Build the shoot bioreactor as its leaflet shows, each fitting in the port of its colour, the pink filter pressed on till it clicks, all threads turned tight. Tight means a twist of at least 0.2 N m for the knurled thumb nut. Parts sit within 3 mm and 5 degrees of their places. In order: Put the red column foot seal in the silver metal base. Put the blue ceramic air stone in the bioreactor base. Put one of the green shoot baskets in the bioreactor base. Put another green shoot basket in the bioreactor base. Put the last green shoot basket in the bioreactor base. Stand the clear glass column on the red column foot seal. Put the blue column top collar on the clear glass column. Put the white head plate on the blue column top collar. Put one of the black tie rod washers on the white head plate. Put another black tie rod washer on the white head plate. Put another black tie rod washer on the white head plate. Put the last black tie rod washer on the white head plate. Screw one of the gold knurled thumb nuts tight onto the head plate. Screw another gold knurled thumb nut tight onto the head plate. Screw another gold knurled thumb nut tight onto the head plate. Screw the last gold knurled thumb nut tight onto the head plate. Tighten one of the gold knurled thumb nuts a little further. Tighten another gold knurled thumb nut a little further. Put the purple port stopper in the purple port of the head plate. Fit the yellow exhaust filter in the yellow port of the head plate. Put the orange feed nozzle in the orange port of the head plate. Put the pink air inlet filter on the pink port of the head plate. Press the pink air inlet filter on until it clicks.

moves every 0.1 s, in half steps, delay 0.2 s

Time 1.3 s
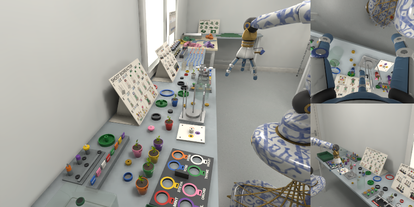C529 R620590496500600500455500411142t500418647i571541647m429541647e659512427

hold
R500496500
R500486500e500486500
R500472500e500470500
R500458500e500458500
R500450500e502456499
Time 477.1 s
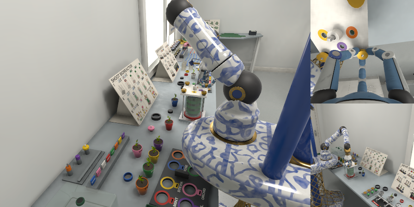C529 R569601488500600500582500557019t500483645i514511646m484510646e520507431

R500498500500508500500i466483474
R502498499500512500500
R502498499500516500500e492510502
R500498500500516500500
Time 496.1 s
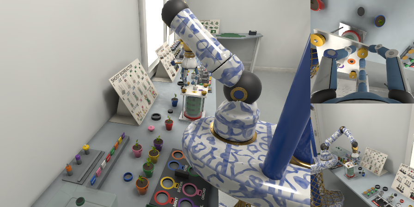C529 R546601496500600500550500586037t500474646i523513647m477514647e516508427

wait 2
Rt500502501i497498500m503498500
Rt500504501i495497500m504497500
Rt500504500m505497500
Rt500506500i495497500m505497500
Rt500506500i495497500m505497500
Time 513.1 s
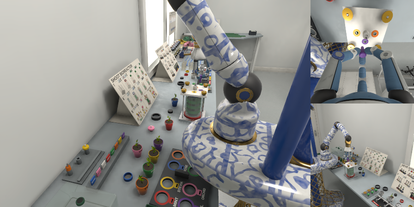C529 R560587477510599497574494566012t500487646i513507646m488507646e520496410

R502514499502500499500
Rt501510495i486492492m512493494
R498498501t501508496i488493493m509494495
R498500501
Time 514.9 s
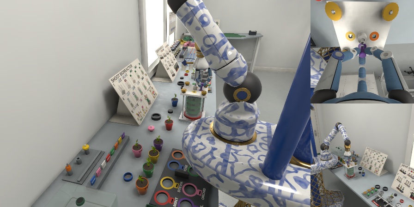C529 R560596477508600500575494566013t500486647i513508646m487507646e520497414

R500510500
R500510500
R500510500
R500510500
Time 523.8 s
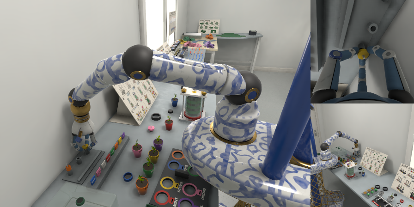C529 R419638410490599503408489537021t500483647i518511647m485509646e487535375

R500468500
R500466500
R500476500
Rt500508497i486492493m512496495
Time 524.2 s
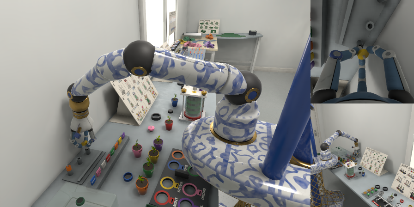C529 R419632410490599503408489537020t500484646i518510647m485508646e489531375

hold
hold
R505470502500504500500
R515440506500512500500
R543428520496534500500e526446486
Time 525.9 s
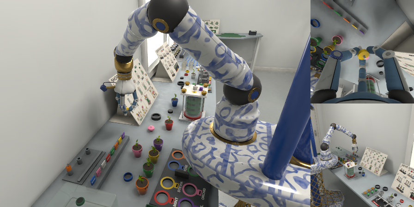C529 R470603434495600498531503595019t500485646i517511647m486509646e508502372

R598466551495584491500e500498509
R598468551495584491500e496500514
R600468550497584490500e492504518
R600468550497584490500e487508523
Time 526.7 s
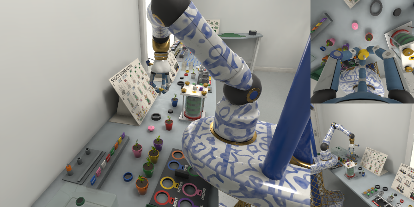C529 R511589454500600495600500506019t500485646i517511647m486509646e507502381

R599470549501582488500e482522564
R599472549501582488500e485524574
R597480550501580490500t501509496e489526581
R588504545501574490500
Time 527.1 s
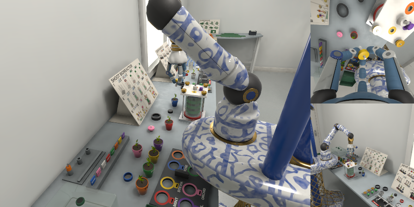C529 R531583463504600493585493448019t500485646i517511647m486509646e504506394

R577532538501564490500
R547550524502540495500
R519554510501516497500
R503534501
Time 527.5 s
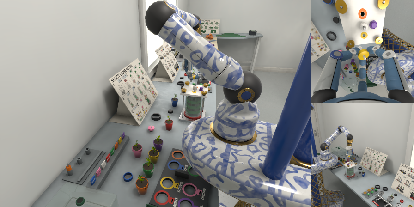C529 R549585472506599491549490414019t500485646i517511647m486509646e503512410

R499512498
Rt501506498i482492491m515495493
Rt501504498i484493492m513497494
R500502500504500498500
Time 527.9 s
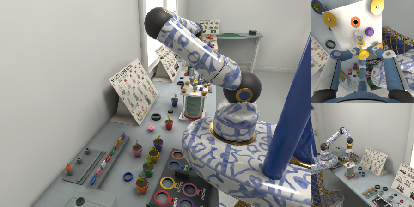C529 R550591472506599491546489412019t500485646i517511647m486509646e502514411

R497508499518498490500i483492491
R496516500530498484500i482492491
R496518497523498488500
R500516500511500494500
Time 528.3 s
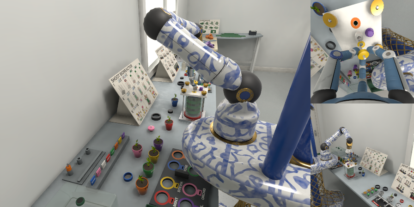C529 R550593473510599499547494412020t500484646i517511647m486509646e498516404

R501514502502500499500t501505498i483492491
R500508500t501505498
Rt501505498
R500500500
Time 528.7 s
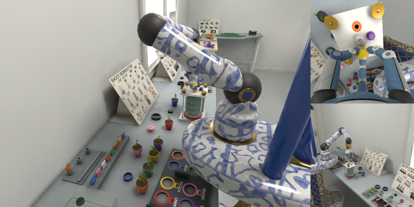C529 R550596473514599506547499412020t500484646i517511647m486509646e497518402

hold
hold
R500500500
R500504500
R500508500e496508505
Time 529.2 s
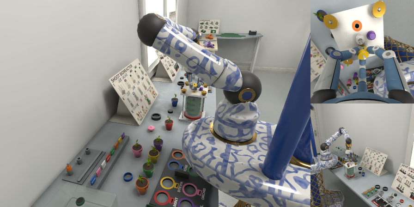C529 R550596473514599506547499412020t500484646i517511647m486509646e497518402

R500510500e496510505
R500510500
R500510500
R500512500t501505498i482493491
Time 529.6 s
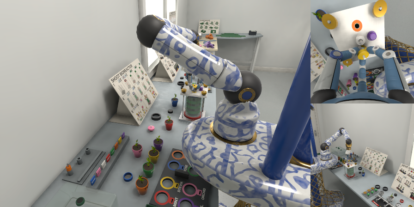C529 R550598473514599506547499412019t500484646i517511647m486509646e496519403

R500500500t501507497i481492490m516495492
Rt500510495i492492495m508492495
hold
Ri495496498m506495497
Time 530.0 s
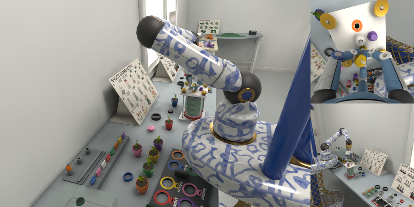C529 R549598473514599506547499412002t500490644i506505641m494506642e496519403

Rt500505498m506496497
hold
Rt500503499i497499499m504498498
Rt500495503i506504505m494503504
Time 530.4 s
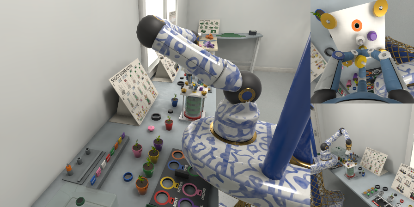C529 R550598472514599506547499412000t500492643i506503642m494504642e496519403

R501502502t500499503i503503505m497502504
Ri502502504
R501502502t500503501i498499501m502499501
R500502500t500504500i496498500m503498500
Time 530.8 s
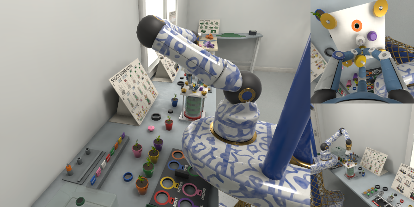C529 R550598473514599506547499412006t500490646i510506646m490506646e496519403

R502504499t500505500i496497500m504498500
R502504499i496497500m504498500
R500504500t500504500m504497500
R500504500t500505497i493496496m506496496
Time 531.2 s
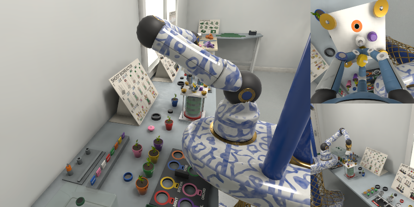C529 R550599473514599506547499412000t500493647i507504648m492505647e496519403

Rt500510494i487492491m512493492
R500502500t500514491i482489487m517490487
R500504500i483490488m516490489
hold
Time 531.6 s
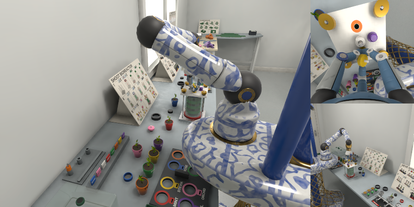C529 R550600473514599506547499412000t500494647i506504647m494504646e496519403

R502502499
R502502499
R500504500
R501504502
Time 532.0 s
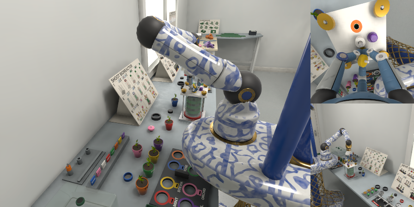C529 R550600473514599506547499412000t500494646i506504647m494504646e496520404

R501504502
hold
R500502500
R500504500
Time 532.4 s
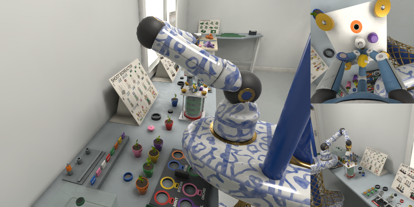C529 R550601473514599506547499412000t500494646i506504647m494504646e496520404

hold
R500502500
hold
R500498500
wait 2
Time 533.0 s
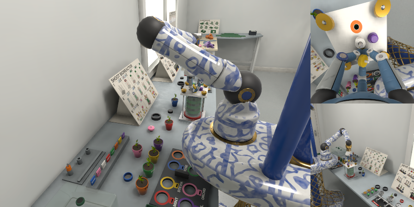C529 R550601473514599506547499412000t500494646i506504647m494504646e496520404

R501498497t500509495i488492492m511493493
Rt500506497i492495495m507496496
hold
R500502500
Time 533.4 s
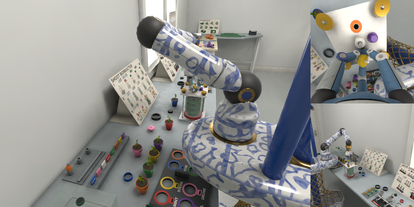C529 R550601472514599506547499412000t500494647i506504647m494504646e496520404

R501504502
hold
R500504500t500507496i491494494m508495495
R500504500t500509496i489493493m510494494
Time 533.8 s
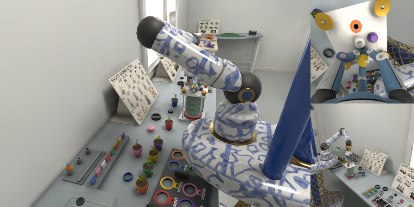C529 R550601473514599506547499412000t500494647i506504647m494504646e496520404

R500502500t500510495i487492492m511493493
R496500502t500511494i486491490m513492491
R496500500t500512493i484490489m514491490
R498498501t500513493i483489488m516490489
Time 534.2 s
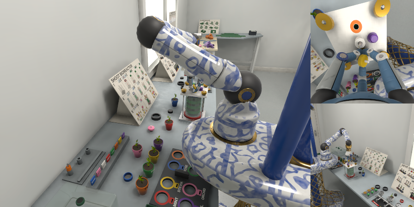C529 R550601473514599506547499412000t500494646i506504647m494504646e496520404

R501496502t500511494i485491490m513491491
R502498504m514491491
R501502502t500508496i490494494m509494495
Rt500506497i492495495m507495496
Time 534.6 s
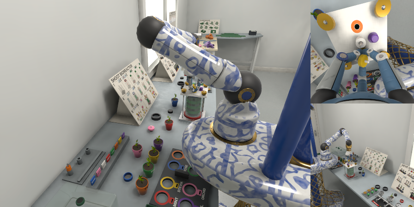C529 R550601473514599506547499412000t500494646i506504647m494504646e496520404

R500502500
R500504500t500507496i491494494m508495495
Rt500508496i489493494m509494495
Rt500509495i488492492m511493493
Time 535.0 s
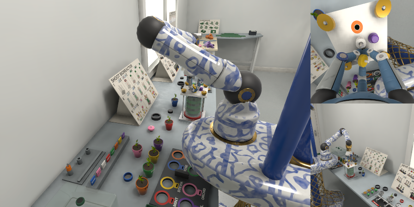C529 R550601473514599506547499412000t500494647i506504647m494504646e496520404

R503500501t500511494i486492491m512492492
R503498501t500512494i485491490m514491491
Rt500513493i484490489m515491490
R502496499t500511494i486492491m512492492
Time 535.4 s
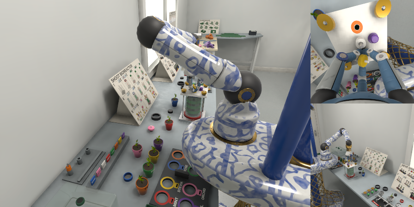C529 R550601473514599506547499412000t500494646i506504647m494504646e496520404

R504496498t500506497i491494495m507495496
R504498498i492495495
R502502499
R500504500
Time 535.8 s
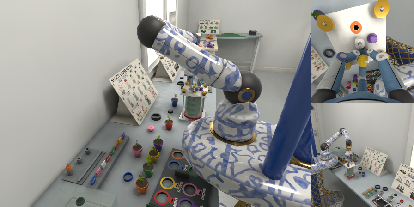C529 R551601473514599506547499412000t500494647i506504647m494504647e496519404

R500504500
hold
R500504500t500507496i491494494m508495495
Rt500509496i489493493m510494494
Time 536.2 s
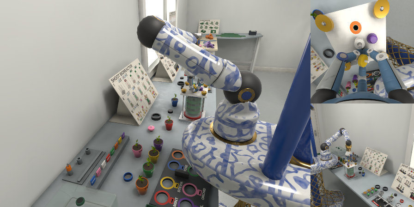C529 R551601473514599506547499412000t500494647i506504647m494504647e496519404

Rt500510495i487492492m512493493
Rt500511494i486491490m513492491
Rt500512493i484490489m515491490
Rt500513493i483489488m516490489
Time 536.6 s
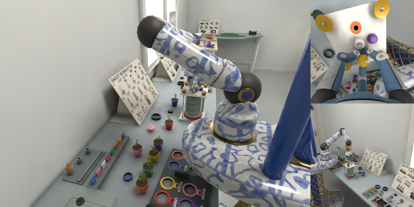C529 R551601473514599507547499412000t500494646i506504647m494504646e496519404

hold
R500502500
R501500497
R500498496
R499500498
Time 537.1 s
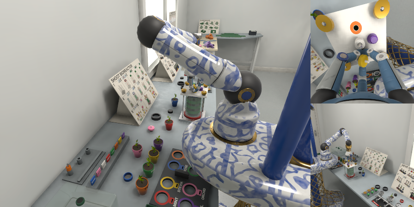C529 R551601473514599507547499412000t500495646i506504647m494504646e496519404

Rt500513492
R500504500t500509495i488492492m511493493
R500504500
R500504500t500510495i487491491m512492492
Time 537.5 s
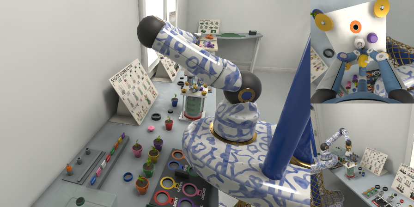C529 R550601473514599506547499412000t500495646i506504647m494504646e496519404

R500504500t500511494i485490490m514491491
R500502496t500512493i483490489m515490490
R497500499t500513493i483489488m516490489
R498502501
hold
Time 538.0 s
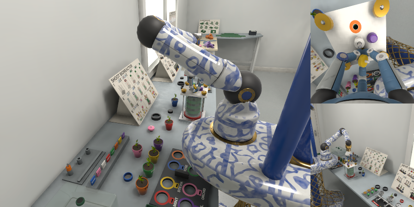C529 R550601472514599507547499412000t500495646i506504647m494504646e496519404

R501504502
hold
R502504499
R498502496
hold
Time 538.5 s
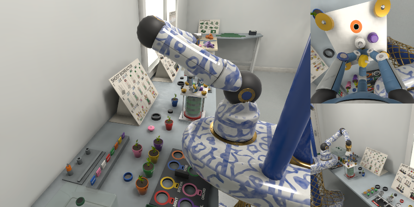C529 R550601473514599507547499412000t500495646i506504647m494505646e496519404

R497500499
R496498500
hold
R498498501t500509495i488492492m511493493
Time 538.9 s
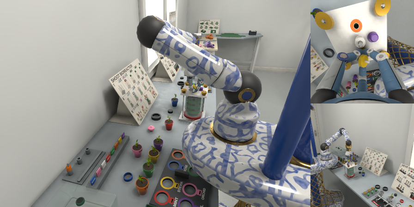C529 R550601472514599506547499412000t500495646i506504647m494504646e496519403

R500498504t500506497i492494495m507495496
hold
R501500502
R500502500
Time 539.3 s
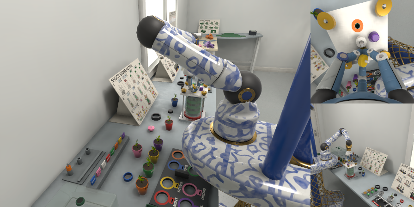C529 R549601473514599506547499412000t500494647i506504647m494504647e496519404

R500504500
R500504500
Rt500508496i490493494m509494495
R502504499t500509495i488492492m511493493
R501500502t500510494i486491491m512492492
Rt500512494i485491490m514491491
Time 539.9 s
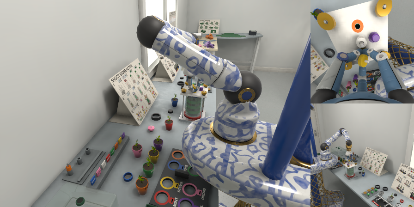C529 R549601473514599506547499412000t500494647i506504647m494504647e496519404

Rt500512493i484490489m515491490
R501496502
R504496503
R503500501t500510494i486491491m512492492
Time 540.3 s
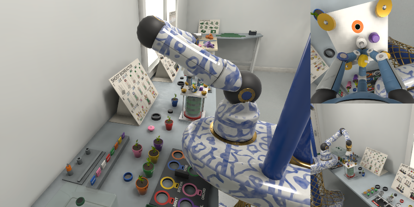C529 R550601473514599506547499412000t500494647i506504647m494504646e496519404

Rt500506497i491494495m507495496
R500504500
hold
R501504502t500507496i490494494m508495495
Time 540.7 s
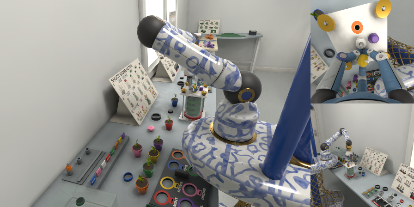C529 R550601473514599506547499412000t500494647i506504647m494504647e496519404

Rt500509496i489493493m510494494
R500502500t500510495i487492492m511493493
R503500501t500511494i485491490m513492491
Rt500512493i484490489m515491490
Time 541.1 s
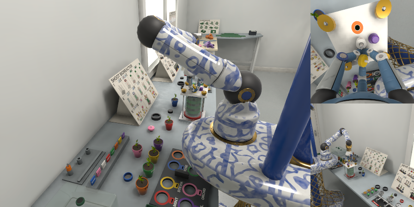C529 R550601473514599506547499412000t500494647i506504647m494504646e496519404

R503496501t500513492i483490488m515490489
R502496499m516490489
R501500497
R500504500t500509495i488492492m511493493
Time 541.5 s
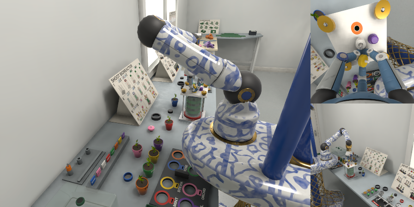C529 R550601474514599506547499412000t500495646i506504647m494504646e496519405

R500504500t500506497i492494495m507495496
hold
R500504500i491494494m508495495
Rt500509496i489493493m510494494
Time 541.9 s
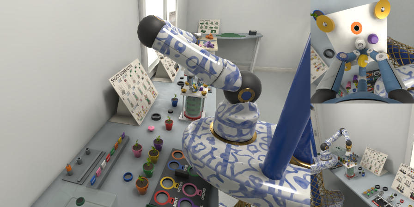C529 R550601473514599506547499412000t500494647i506504647m494504647e496519405

Rt500510495i487492492m512492493
R502502499t500511494i486491490m513491491
R504500498t500512493i484490489m515490490
R501500497t500513493i483489488m516490489
hold
R498502501
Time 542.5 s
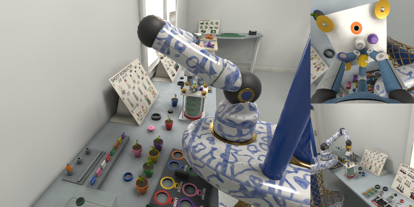C529 R551601473514599507547499412000t500495646i506504647m494504646e496519405

R501504502t500513492
hold
Ri483489488
R501502497
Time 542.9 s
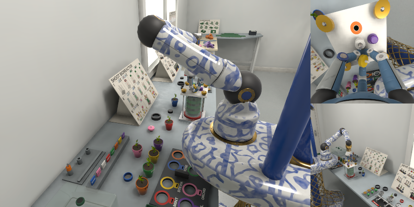C529 R551601473514599506547499412000t500495646i506504647m494504646e496519405

R502500499
Rt500513493
hold
R502502499
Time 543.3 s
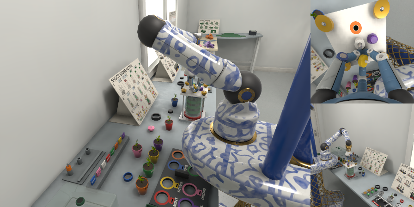C529 R551601473514599506547499412000t500495646i506504647m494504646e496519405

R502504499
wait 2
R500502496
R501500497
hold
R501502502t500511494i485491490m513491491
